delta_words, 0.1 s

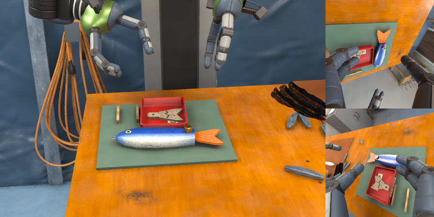R -73 349 893, 55 56 -62, -83 39 -39, 60, tips 0 -39 146, 12 38 146, -12 38 146. L 102 364 909, -21 87 -46, 7 -45 -89, 80, tips 0 50 145, 12 -47 146, -12 -48 146. Camera 516, -1 46 89, 100 3 0

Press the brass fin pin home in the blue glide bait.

R right 0 tipaway 0t500500500i500500500m500501500 L right 3 up 3 away 2 tipnear 2 tipleft 1 open 1i500500500m500500500
